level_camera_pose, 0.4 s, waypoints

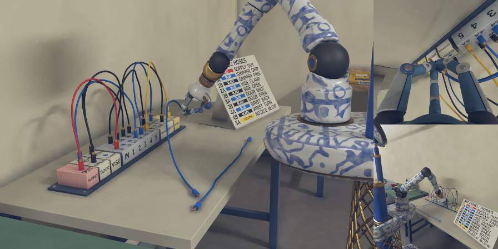R -15 406 1607, -50 79 35, -85 -53 1, 4, tips 0 -8 143, 11 2 144, -11 2 144. Base. Camera 530, -1 27 96, 100 3 0
R496601652450579535415447501004t500500500i500500500m500500500 B500500500

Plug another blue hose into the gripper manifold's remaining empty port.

R480603657435571527433430523007t500514491i477490483m524491484
